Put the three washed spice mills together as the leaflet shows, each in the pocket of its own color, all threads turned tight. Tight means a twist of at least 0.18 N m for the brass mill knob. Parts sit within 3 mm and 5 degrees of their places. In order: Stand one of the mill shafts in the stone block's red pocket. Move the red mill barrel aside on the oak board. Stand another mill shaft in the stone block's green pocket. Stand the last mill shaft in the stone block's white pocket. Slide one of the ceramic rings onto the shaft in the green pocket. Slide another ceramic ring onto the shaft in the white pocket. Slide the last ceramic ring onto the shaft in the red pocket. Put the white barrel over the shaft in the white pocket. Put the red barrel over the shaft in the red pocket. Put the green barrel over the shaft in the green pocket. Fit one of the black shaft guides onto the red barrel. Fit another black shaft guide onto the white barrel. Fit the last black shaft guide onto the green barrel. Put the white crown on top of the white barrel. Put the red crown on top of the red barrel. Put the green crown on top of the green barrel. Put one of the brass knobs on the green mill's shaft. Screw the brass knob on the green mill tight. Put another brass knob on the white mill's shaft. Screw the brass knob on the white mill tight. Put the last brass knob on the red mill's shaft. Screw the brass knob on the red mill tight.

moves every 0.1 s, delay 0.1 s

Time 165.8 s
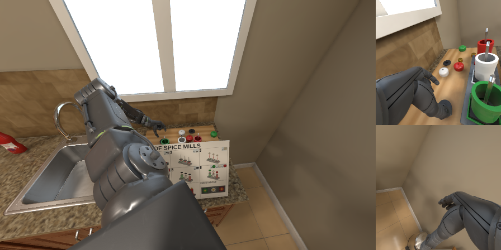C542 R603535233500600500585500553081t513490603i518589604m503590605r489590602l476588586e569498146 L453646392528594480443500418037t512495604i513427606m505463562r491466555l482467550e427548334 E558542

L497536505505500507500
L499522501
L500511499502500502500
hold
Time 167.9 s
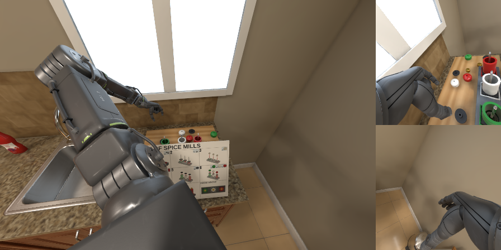C542 R603535233500600500585500553081t513490603i518589604m503590605r489590602l476588586e569498146 L452612395521597485442500418037t512495604i513427606m505463562r491466555l482467550e424525325 E558542

hold
hold
hold
hold
L501499499
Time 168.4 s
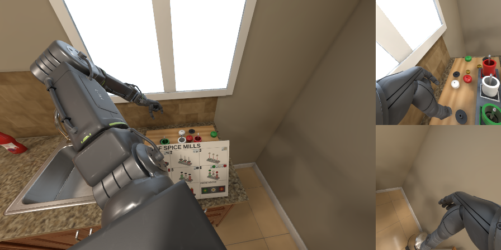C542 R603535233500600500585500553081t513490603i518589604m503590605r489590602l476588586e569498146 L452610395521597485442500418037t512495604i513427606m505463562r491466555l482467550e424524324 E558542

L508498502502501499500
L522498507505502498500
L541497513510504496500e507506509
L560496518513505495500e511508513
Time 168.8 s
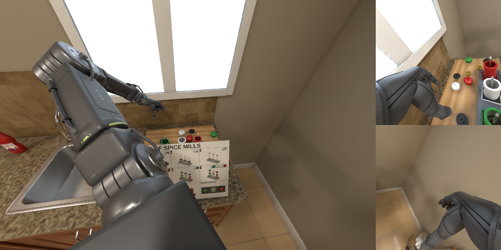C542 R603535233500600500585500553081t513490603i518589604m503590605r489590602l476588586e569498146 L456610396522597488441503419037t512495604i513427606m505463562r491466555l482467550e425524325 E558542

L578495520516506493500e515511517
L591493518517505493500e516516520
L601492513517504492500e517520521
L606491504516502493500e518524522
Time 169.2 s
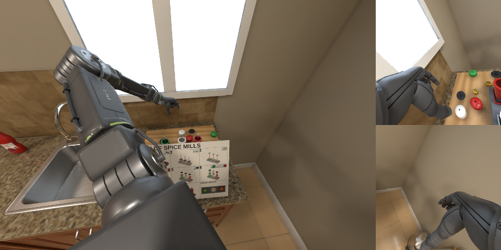C542 R603535233500600500585500553081t513490603i518589604m503590605r489590602l476588586e569498146 L480608403528596502437520425037t512495604i513427606m505463562r491466555l482467550e429527330 E558542

L605492493512501495500
L600493480507501498500e517533520
L591493467501502501500e514536517
L579493455496504504500e513539515
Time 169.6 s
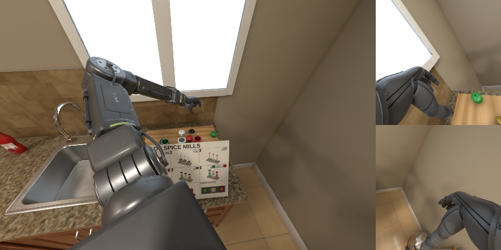C542 R603535233500600500585500553081t513490603i518589604m503590605r489590602l476588586e568498146 L513606402533594514437532429037t512495604i513427606m505463562r491466555l482467550e435534337 E558542

L565491444491508507500e509539511
L550489435488513509500e507538508
Re500500501 L535484429486518510500e502537504
L520480426486523510500e499536501
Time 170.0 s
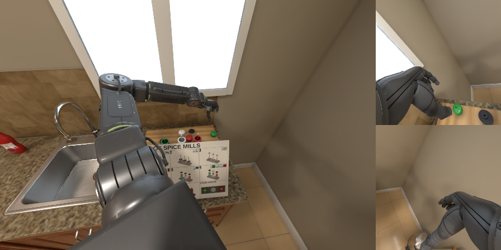C542 R603535233500600500585500553081t513490603i518589604m503590605r489590602l476588586e568498146 L534603385526597503429521432037t512495604i513427606m505463562r491466555l482467550e438546341 E558542

L506477428487526509500e496534498
L496474434488528507500e494529496
L488475441490528505500e492526494
L483476450492527503500e493520494
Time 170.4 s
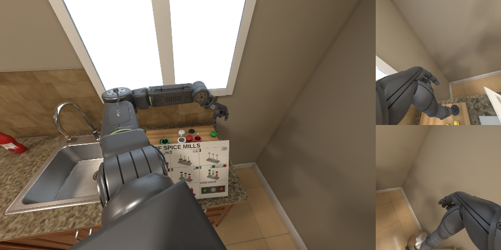C542 R603535233500600500585500553081t513490603i518589604m503590605r489590602l476588586e568498146 L537597363514598484412505452037t512495604i513427606m505463562r491466555l482467550e437557341 E558542

L482479459494524502500e492516494
L484483469496519501500e493510495
L488488479498513501500
L493493488
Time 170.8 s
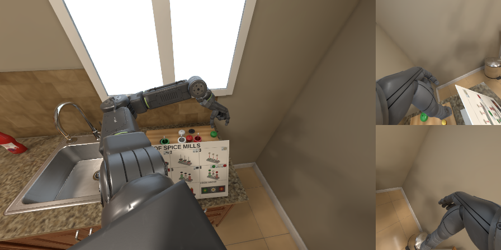C542 R603535233500600500585500553081t513490603i518589604m503590605r489590602l476588586e568498146 L531590351507597476403501475037t512495604i513427606m505463562r491466555l482467550e435564339 E558542

hold
hold
hold
hold
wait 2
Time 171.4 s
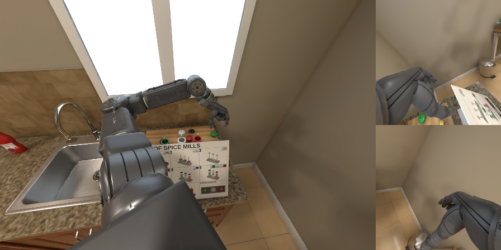C542 R603535233500600500585500553081t513490603i518589604m503590605r489590602l476588586e568498146 L530589349505597475402500479037t512495604i513427606m505463562r491466555l482467550e434564338 E558542

L498500498
hold
hold
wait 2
L500499499 B501498503
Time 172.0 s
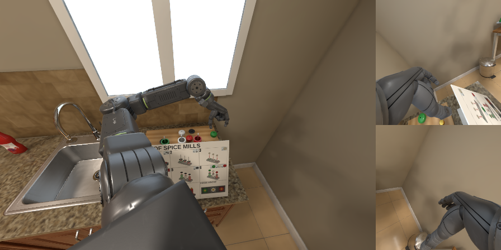C542 R603535233500600500585500553081t513490603i518589604m503590605r489590602l476588586e568498146 L530590349505597475402500479037t512495604i513427606m505463562r491466555l482467550e434565338 E558542

B502495508
B504490515
B506486523
B508481530
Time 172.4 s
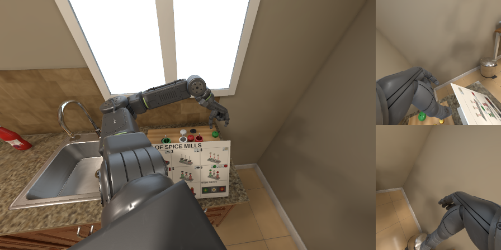C542 R603535233500600500585500553081t513490603i518589604m503590605r489590602l476588586e568498145 L530590349505597475402500479037t512495604i513427606m505463562r491466555l482467550e436565339 E558542

B509477537
B511472544
B513469550
B515465556
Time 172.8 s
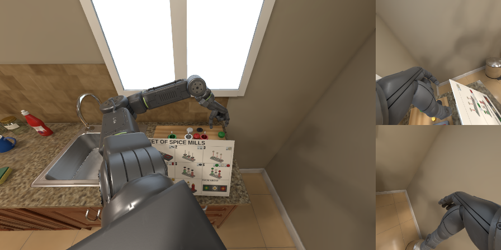C542 R604535233500600500585500553081t513490603i518589604m503590605r489590602l476588586e566498146 L530590349505597475402500479037t512495604i513427606m505463562r491466555l482467550e436564340 E558542

B517462561
B518459567
B520456572
B521453576
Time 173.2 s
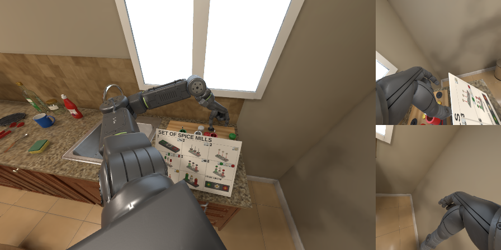C542 R604535233500600500585500553081t513490603i518589604m503590605r489590602l476588586e565498146 L530590349505597475402500479037t512495604i513427606m505463562r491466555l482467550e436564341 E558542

B522451579
B523450582
B524448585
B525447588
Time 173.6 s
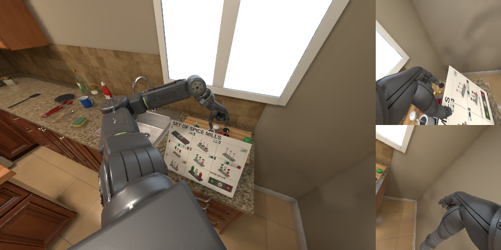C542 R603535233500600500585500553081t513490603i518589604m503590605r489590602l476588586e564498146 L530590349505597475402500479037t512495604i513427606m505463562r491466555l482467550e436565342 E558542

B525446589
B526445589
B526445589
B526446589
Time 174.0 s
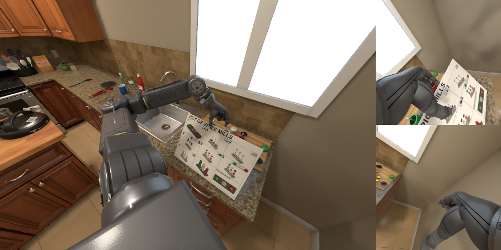C542 R603535233500600500585500553081t513490603i518589604m503590605r489590602l476588586e564498146 L530590349505597475402500479037t512495604i513427606m505463562r491466555l482467550e436565342 E558542

B525447588
B524447587
B524448584
B523450581
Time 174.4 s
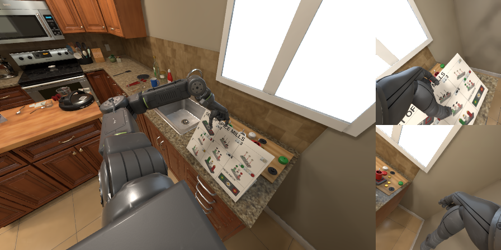C542 R603535233500600500585500553081t513490603i518589604m503590605r489590602l476588586e564498146 L530590349505597475402500479037t512495604i513427606m505463562r491466555l482467550e436565342 E558542

B522453578
B520455574
B519457569
B517460564
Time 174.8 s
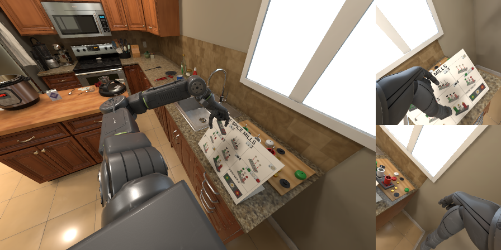C542 R603535233500600500585500553081t513490603i518589604m503590605r489590602l476588586e564498146 L530590349505597475402500479037t512495604i513427606m505463562r491466555l482467550e435565342 E558542

B516464560
B514467554
B513471547
L498500500 B510474540
